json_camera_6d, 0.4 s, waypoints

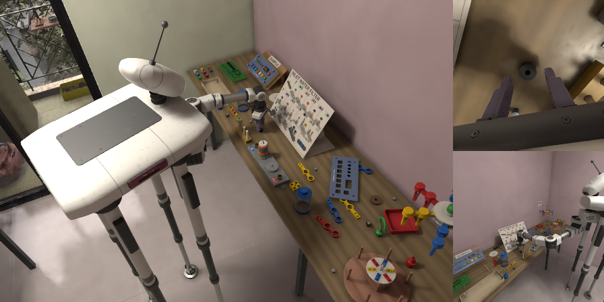R 192 -142 1963, 9 70 71, -46 66 -59, 46. Base. Camera 1334, -10 -71 -70
{"arm": {"position": [0.192, -0.142, 1.963], "rotation": [0.883, 0.274, -0.382, -0.461, 0.663, -0.591], "gripper": 0.046}, "base": [0.000, 0.000, 0.000]}

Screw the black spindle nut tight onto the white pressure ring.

{"arm": {"position": [0.196, -0.125, 1.980], "rotation": [0.882, 0.268, -0.388, -0.461, 0.665, -0.588], "gripper": 0.046}, "base": [0.000, 0.000, 0.000]}
